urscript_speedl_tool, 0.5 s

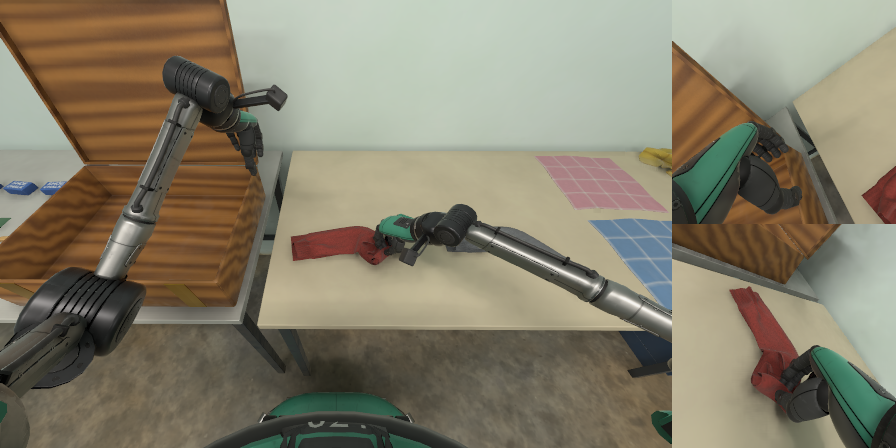R 128 531 360, -3 100 3, -66 -4 75, 2, tips 15 42 122, 19 60 125, 4 58 125, -13 53 122, -27 54 109. L -181 332 468, -1 100 0, 6 0 -100, 51, tips 15 -14 124, 21 -79 125, 4 -80 125, -12 -80 121, -27 -82 109. Base. Head 0 45. Camera 1337, 0 76 65, 100 0 0

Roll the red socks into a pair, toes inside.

speedl(in_tool([0.001, 0.006, -0.020, 0.42, -0.01, 0.00]), a=5) # right
rq_move(255) # right
set_thumb([0.000, 0.000, 0.000]) # right
set_index([0.000, 0.000, 0.000]) # right
set_middle([0.000, 0.000, 0.000]) # right
set_ring([0.000, -0.002, 0.000]) # right
set_little([0.000, -0.002, 0.000]) # right
speedl(in_tool([0.000, 0.000, 0.000, 0.00, 0.00, 0.00]), a=5) # left
rq_move(121) # left
set_thumb([0.000, 0.000, 0.000]) # left
set_index([0.000, 0.000, 0.000]) # left
set_middle([0.000, 0.000, 0.000]) # left
set_ring([0.000, 0.000, 0.000]) # left
set_little([0.000, 0.000, 0.000]) # left
set_base([0.000, 0.000, 0.000])
set_head([0.00, 0.00])
